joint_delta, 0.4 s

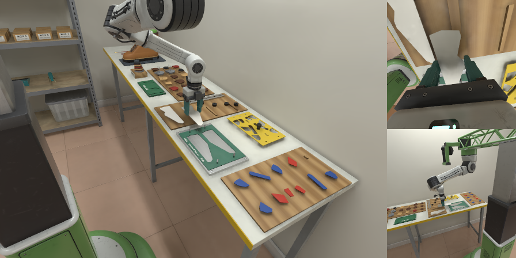R joints -98 78 123 109 -66 -64 76, 573 233 918, 0 0 -100, 99 -11 0, 59. Torso joints 596. Base. Camera 20 -512 1450, 50 66 -57, 82 -57 5

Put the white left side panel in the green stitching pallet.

R524446543658628417291494 B500500500
